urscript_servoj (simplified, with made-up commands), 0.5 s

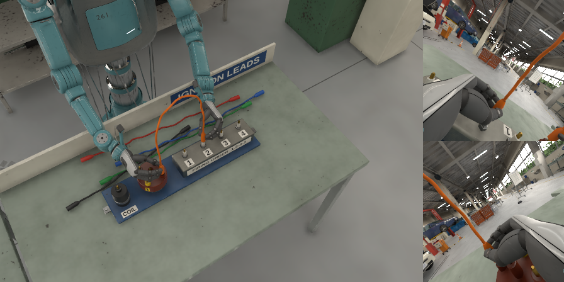R joints 35 4 -8 47 108 -19 -22, 676 -132 152, 49 84 -21, 87 -50 5, 9, tips 15 35 124, 21 59 125, 3 58 124. L joints 30 12 -33 62 41 -1 66, 634 84 137, 48 -84 -23, -87 -50 1, 10, tips 15 -35 124, 22 -60 125, 4 -60 124. Torso joints 420. Base. Camera 1338 -361 1390, -45 30 -84, 54 84 2
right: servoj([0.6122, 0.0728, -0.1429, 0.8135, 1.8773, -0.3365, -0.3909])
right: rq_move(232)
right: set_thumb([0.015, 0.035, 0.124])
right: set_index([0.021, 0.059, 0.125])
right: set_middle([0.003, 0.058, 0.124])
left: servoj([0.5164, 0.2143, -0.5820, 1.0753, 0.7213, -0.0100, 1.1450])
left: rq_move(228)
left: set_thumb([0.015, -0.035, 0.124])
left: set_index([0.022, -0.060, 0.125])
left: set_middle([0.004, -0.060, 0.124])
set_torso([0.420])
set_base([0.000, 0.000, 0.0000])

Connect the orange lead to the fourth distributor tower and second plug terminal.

right: servoj([0.6376, 0.0215, -0.0328, 0.6947, 1.9317, -0.4027, -0.5729])
right: rq_move(255)
right: set_thumb([0.020, 0.075, 0.101])
right: set_index([0.019, 0.029, 0.109])
right: set_middle([0.005, 0.043, 0.117])
left: servoj([0.5504, 0.2194, -0.6713, 0.9838, 0.7483, 0.0752, 1.1803])
left: rq_move(255)
left: set_thumb([0.020, -0.076, 0.101])
left: set_index([0.019, -0.033, 0.111])
left: set_middle([0.005, -0.045, 0.118])
